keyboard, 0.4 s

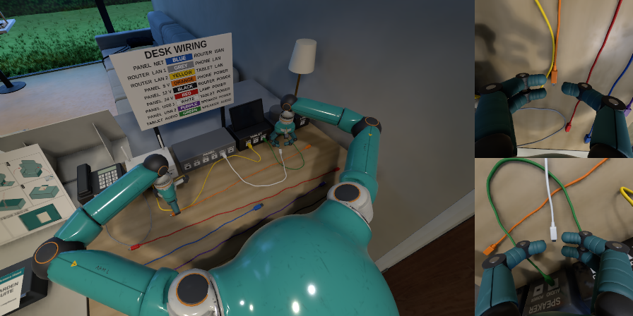R 205 704 757, 0 100 -1, -100 0 2, 21, tips 0 -19 129, 12 18 131, -12 18 131. L -249 703 422, 1 100 1, 52 0 -85, 20, tips 0 19 129, 12 -18 130, -12 -18 131. Base. Camera 754, -1 72 69, 100 1 0

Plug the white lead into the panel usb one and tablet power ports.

R> f18 s1
